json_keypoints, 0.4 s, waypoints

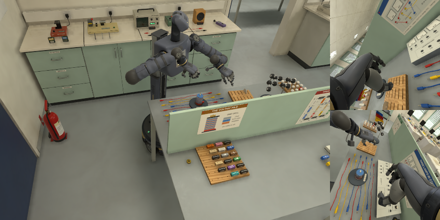R 359 -210 350, -6 9 -99, 84 54 0, 40, tips 15 9 116, 15 85 117, 7 43 74, -10 40 66, -22 39 60. L 524 107 201, 47 14 -87, -85 35 -40, 37, tips 15 -11 124, 15 -83 125, 6 -44 75, -10 -40 66, -21 -39 60. Base. Camera 1008 -1283 1238, -45 56 -70, 76 65 3
{"right": {"points": [366.0, -221.3, 468.8, 333.4, -226.2, 349.6, 383.9, -193.7, 349.6], "thumb": [14.6, 9.1, 116.0], "index": [15.2, 84.8, 117.0], "middle": [6.6, 43.5, 74.5], "ring": [-10.0, 40.0, 66.3], "little": [-21.7, 38.9, 59.7]}, "left": {"points": [467.7, 90.9, 305.7, 499.9, 117.5, 189.6, 548.5, 97.3, 212.7], "thumb": [14.8, -10.8, 124.1], "index": [15.2, -83.0, 125.1], "middle": [6.3, -43.5, 74.6], "ring": [-9.7, -40.4, 66.3], "little": [-21.3, -38.9, 59.7]}, "base": [0.0, 0.0, 0.000]}

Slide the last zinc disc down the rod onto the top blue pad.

{"right": {"points": [365.8, -221.0, 468.6, 333.2, -226.0, 349.4, 383.7, -193.5, 349.4], "thumb": [14.7, 9.1, 116.0], "index": [15.1, 85.5, 117.5], "middle": [6.6, 43.5, 74.6], "ring": [-10.1, 39.9, 66.2], "little": [-21.3, 39.3, 59.3]}, "left": {"points": [514.2, 198.8, 262.7, 556.3, 264.2, 167.0, 601.7, 232.4, 182.4], "thumb": [14.9, -10.8, 124.0], "index": [15.3, -83.2, 125.1], "middle": [5.5, -43.5, 74.2], "ring": [-10.5, -40.4, 65.8], "little": [-21.4, -38.9, 59.3]}, "base": [-0.1, 0.0, 0.000]}
